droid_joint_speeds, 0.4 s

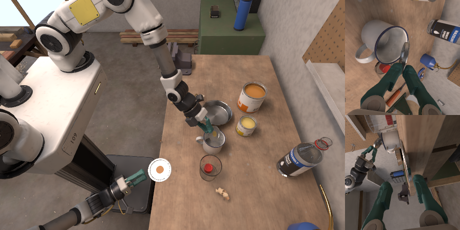R joints 98 118 17 102 -133 -46 -111, 306 -128 17, 77 63 -7, -1 -9 -100, 36. L joints -1 57 13 103 -15 -22 -98, 558 31 140, 62 -33 -71, 63 -33 70, 2. Torso joints 866. Camera 483 -313 709, -10 57 -81, 99 9 -5

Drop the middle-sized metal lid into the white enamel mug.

[-0.04, 0.08, -0.04, -0.15, 0.01, -0.14, 0.14, 0.50, 0.00, 0.00, 0.00, 0.00, 0.00, 0.00, 0.00, 1.00, 0.000]
